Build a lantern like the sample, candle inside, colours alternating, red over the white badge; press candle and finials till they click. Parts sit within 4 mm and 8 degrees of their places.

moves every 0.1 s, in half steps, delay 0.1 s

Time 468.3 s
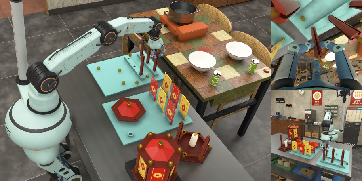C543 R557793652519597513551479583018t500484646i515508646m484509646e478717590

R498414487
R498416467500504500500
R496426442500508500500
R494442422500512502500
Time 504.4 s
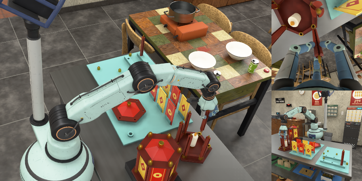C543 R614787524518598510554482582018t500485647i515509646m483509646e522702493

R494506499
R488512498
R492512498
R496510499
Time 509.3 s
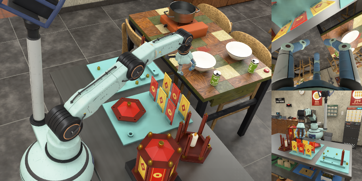C543 R591771594522596518549473583046t500469647i527515647m473516646e511714525

B500504500
B500507500
R499500504 B500510500
B500513499
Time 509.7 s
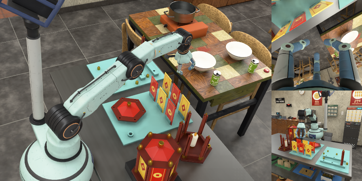C543 R590771595522596518549473583046t500469647i527515647m473516646e510714526

B500516499
B500519499
B500521500
B500523500
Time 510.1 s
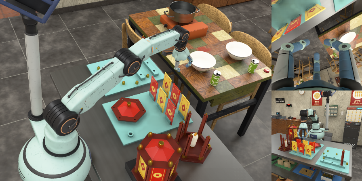C543 R587771602522596518549473583046t500469647i527515647m473516646e507715532

B500526499
B500528499
B500530499
R500500500 B500532499
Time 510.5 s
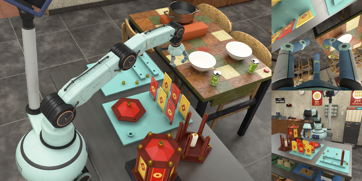C543 R581771612523596518549473583046t500469647i527515647m473516646e502715542

B500533499
B500534499
B500536499
B500538499
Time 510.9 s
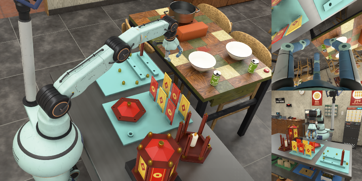C543 R575771624523596518549473583046t500469647i527515647m473516646e495715555

B500538499
B499538499
B499538499
B500540498
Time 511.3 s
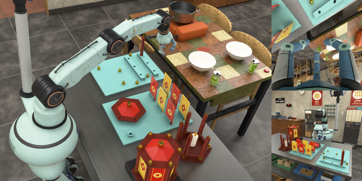C543 R567771639523596518550473582046t500469647i527515647m473516646e487715569

B500539498
B500538499
B500538499
B500538499
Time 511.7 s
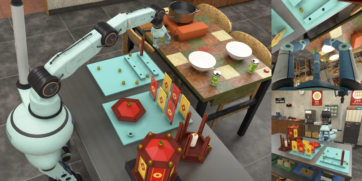C543 R559771653523596518550473582046t500469647i527515647m473516646e479715584

B500536499
B500534499
B500533499
B500533499
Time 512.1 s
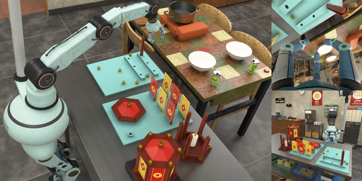C543 R552771667523596518550473582046t500469647i527515647m473516646e472715598

B500530499
B500529499
B500526499
B500524499
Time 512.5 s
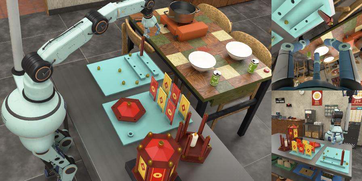C543 R546771678523596518551473582046t500469647i527515647m473516646e466715610

B500521500
B500519500
B500516499
B500513499
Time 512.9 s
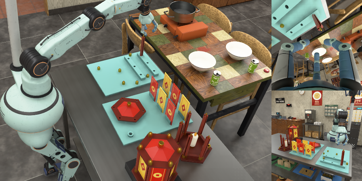C543 R542771686523596518551473582046t500469647i527515647m473516646e462715619

B500510500
B500508500
B500505500
hold
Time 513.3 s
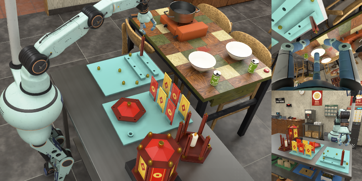C543 R541771690523596518551473582046t500469647i527515647m473516646e459715623

hold
hold
R493516503t500501500i499500500m501499500
R486532508498498502500
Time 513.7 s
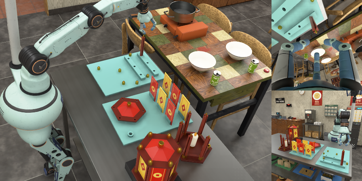C543 R541771690523596518551473582046t500469647i527515647m473516646e459715623

R484536509497498504500
R486534508497498504500
R491520502m501500500
hold
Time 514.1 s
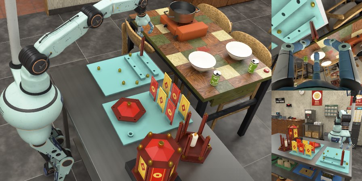C543 R537779691521597516550475583045t500470647i526515647m473515646e458715624

R500500500
hold
R500504500t500506500i496497500m504498500
R500520502
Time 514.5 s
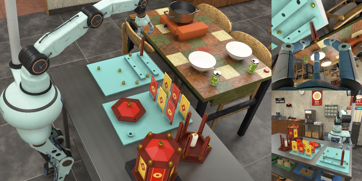C543 R537779691521596516550475583044t500470647i526515647m474515646e458715624

R497538504t500506500i495497500m504498500
R497554504t500506500i495497500m504497500
R500560502t500505500i495498500m504497500
R500552500t500506500i495497500m504497500
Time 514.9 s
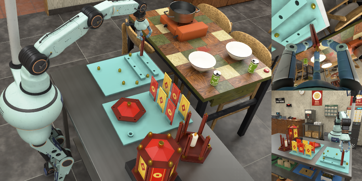C543 R537789692520597516550476583030t500478647i520512647m479512646e459716625

R500530500t500506500i495497500m504498500
R500516500t500506500i495497500m504498500
Rt500503500i497499500m502499500
Rt500503498i494497497m506497497
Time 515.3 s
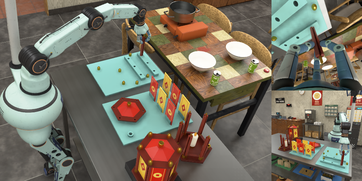C543 R537795692521597516550475583021t500485647i517510648m482510647e459719626

Rt500507495i489494493m511494494
Rt500510494i485491491m515492492
Ri486492492m514493493
Rt500509496i486493493
hold
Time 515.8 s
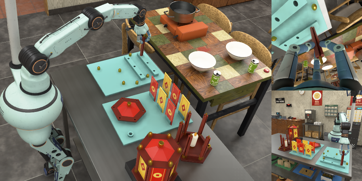C543 R537795692521597516550475583018t500485646i516508646m483509646e459719626

R500496500
R500480500
R500462500
R501436496
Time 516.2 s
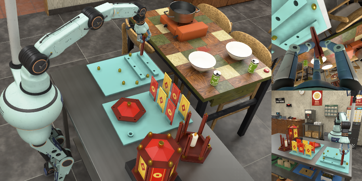C543 R537792692521596516550475583018t500485646i516508646m483509646e459718625

R502418488500502498500
R510416469500510498500
R516430446500518500500
R524442427500528502500
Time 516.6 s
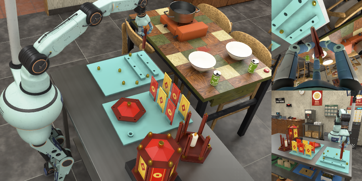C543 R538776687522596516554474580018t500485646i516508646m483509646e458711623

R526448415500536502500
R526454413500542500500
R526454413500546500500
R526454413498548500500i485494493
